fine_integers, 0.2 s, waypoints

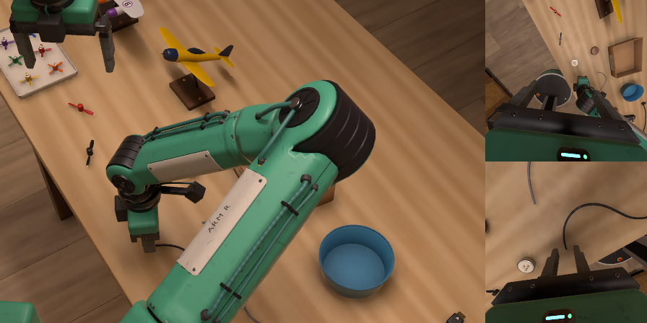R 472 -201 34, 0 1 -100, -98 -19 0, 30. L 569 -102 364, 0 0 -100, 0 -100 0, 110. Camera -232 -430 1173, 61 5 -79, 7 -100 -1
47199,-20107,3450,-24181,19994,82,3003,56917,-10212,36384,-31397,9,41,11000

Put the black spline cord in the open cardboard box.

47172,-20134,2917,-24144,20017,63,3003,56889,-10188,36398,-31408,7,24,11000
